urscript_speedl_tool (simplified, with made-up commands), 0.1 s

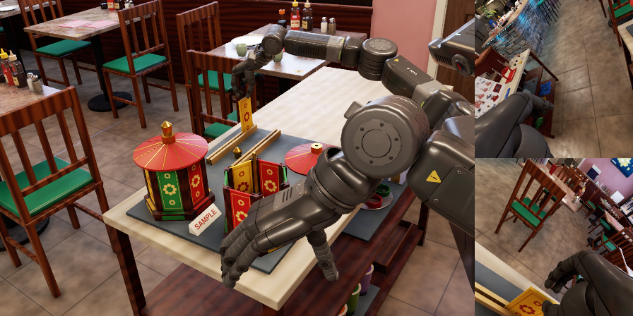R -26 582 1408, -7 100 4, -82 -8 56, 17, tips 15 30 124, 24 61 126, 6 63 125, -10 40 66, -22 39 60. L 23 404 411, 0 100 0, 98 0 -18, 96, tips 15 12 123, 21 -106 124, 4 -106 125, -13 -107 122, -28 -104 102. Base. Camera 748, -4 51 86, 100 8 0

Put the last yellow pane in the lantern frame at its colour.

right: speedl(in_tool([0.006, -0.002, 0.065, 0.00, 0.00, 0.00]), a=5)
right: rq_move(234)
right: set_thumb([0.001, 0.015, 0.000])
right: set_index([0.006, -0.025, 0.001])
right: set_middle([0.000, -0.027, 0.001])
right: set_ring([0.000, 0.000, 0.000])
right: set_little([0.000, 0.000, 0.000])
left: speedl(in_tool([0.000, 0.000, 0.000, 0.00, 0.00, 0.00]), a=5)
left: rq_move(0)
left: set_thumb([0.000, 0.000, 0.000])
left: set_index([0.000, 0.000, 0.000])
left: set_middle([0.000, 0.000, 0.000])
left: set_ring([0.000, 0.000, 0.000])
left: set_little([0.000, 0.000, 0.000])
set_base([0.000, 0.000, 0.00])
